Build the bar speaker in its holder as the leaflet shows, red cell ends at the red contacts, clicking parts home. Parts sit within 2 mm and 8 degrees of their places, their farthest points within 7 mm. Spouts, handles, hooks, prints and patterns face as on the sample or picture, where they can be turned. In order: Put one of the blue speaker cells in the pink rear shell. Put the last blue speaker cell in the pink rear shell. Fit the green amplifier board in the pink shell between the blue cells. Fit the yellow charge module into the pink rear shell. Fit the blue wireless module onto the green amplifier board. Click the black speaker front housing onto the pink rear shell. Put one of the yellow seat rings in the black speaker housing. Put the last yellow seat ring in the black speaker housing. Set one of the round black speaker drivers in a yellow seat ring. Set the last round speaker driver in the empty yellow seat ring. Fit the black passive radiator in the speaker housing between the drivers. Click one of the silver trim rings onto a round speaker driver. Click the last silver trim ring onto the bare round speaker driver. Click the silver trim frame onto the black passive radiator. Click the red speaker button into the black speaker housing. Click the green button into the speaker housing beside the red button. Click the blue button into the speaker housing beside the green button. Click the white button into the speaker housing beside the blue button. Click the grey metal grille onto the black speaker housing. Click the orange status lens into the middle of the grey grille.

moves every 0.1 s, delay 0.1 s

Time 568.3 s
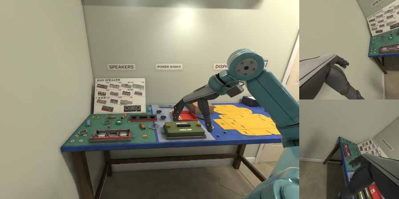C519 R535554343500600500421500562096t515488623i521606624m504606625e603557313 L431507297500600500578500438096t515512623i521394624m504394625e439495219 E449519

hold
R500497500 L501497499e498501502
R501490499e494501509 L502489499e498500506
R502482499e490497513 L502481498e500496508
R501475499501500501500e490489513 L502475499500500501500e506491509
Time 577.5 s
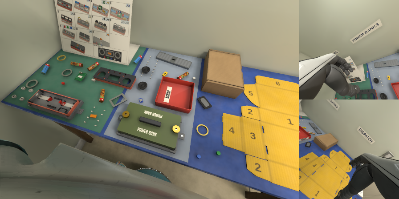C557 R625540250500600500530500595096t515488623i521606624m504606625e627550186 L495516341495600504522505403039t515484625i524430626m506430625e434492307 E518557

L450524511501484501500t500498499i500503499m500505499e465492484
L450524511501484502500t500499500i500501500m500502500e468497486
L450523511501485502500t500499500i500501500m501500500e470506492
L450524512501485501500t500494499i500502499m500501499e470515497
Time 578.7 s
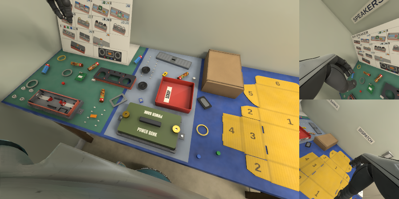C557 R625540250500600500530500595096t515488623i521606624m504606625e627550186 L431547355488599504578512439022t515471624i523435625m506434625e396505298 E518557

L450524511501484502500
L450524512501484501500
L450524512502485501500
L450524511502485502500
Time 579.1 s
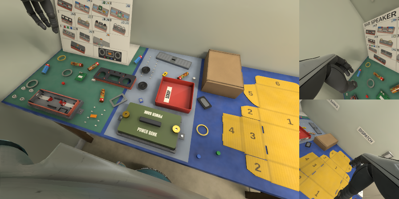C557 R625540250500600500530500595096t515488623i521606624m504606625e627550186 L410557360485599502590514459025t515474624i524433626m506433625e389514296 E518557

L450524511502485502500e494510497
L451524512502485502500e497510500
L451524512502484501500e498514502
L451526512502484501500
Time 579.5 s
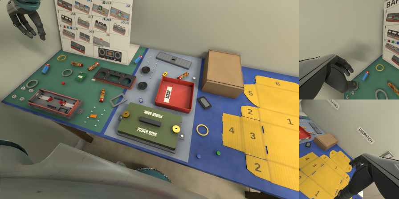C557 R625540250500600500530500595096t515488623i521606624m504606625e627550186 L388567364483599501596517480025t515473624i524433626m506433625e386520294 E518557

L453528511502485502500
Re500500500 L462535509502487502500e507517511
L472542508502491501500
L482544505501495500500
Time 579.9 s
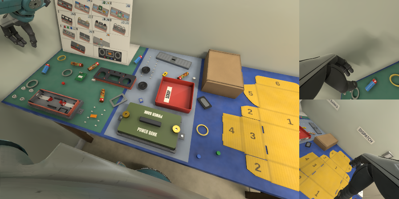C557 R625540250500600500530500595096t515488623i521606624m504606625e627550186 L369580368481598499598519502025t515473624i524433626m506433625e387526298 E518557

L490541503
L497535501
L499529500
L500521500
